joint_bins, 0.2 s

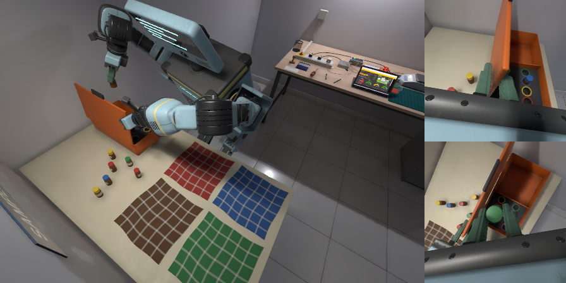R joints 165 42 -95 118 109 -107 109, 412 -221 384, 33 -27 -90, -61 -79 1, 26. L joints 152 17 -122 116 26 -9 -93, 452 -116 241, 24 -83 -50, -97 -22 -10, 14. Torso joints 390. Base. Camera 638 592 831, -49 -45 -74, -72 69 6

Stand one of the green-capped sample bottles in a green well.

128 129 128 138 131 130 139 50 129 127 122 116 135 148 133 32 128 128 128 128
